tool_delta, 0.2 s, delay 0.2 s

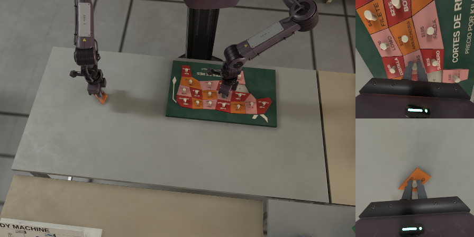R -355 1323 786, 0 100 1, 4 -1 100, 12. L 232 1315 780, 0 100 0, 40 0 92, 12. Base. Camera 1345, 1 90 44, 100 -1 0

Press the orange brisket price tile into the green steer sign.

R500499497500500500488 L500500498500500500488 B500500500
